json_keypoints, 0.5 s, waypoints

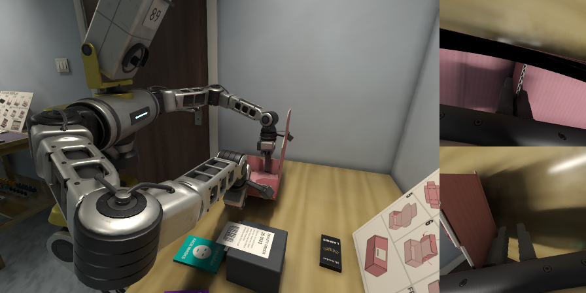R 408 -23 62, 13 58 -80, -19 -78 -59, 16. L 511 274 29, 4 -13 -99, -23 -97 12, 2. Base. Camera 411 -591 436, -12 93 -34, 99 12 -1
{"right": {"points": [392.5, -92.4, 158.5, 411.7, -8.9, 72.5, 405.1, -36.8, 51.4]}, "left": {"points": [507.1, 289.4, 148.1, 508.7, 263.0, 30.5, 513.9, 284.7, 27.9]}, "base": [0.0, 0.0, 0.000]}

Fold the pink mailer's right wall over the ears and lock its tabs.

{"right": {"points": [400.0, -64.7, 157.8, 421.8, 27.8, 76.7, 408.6, -28.2, 38.6]}, "left": {"points": [503.1, 269.4, 140.9, 505.1, 258.3, 21.0, 509.9, 278.0, 21.0]}, "base": [-0.1, 0.1, 0.001]}
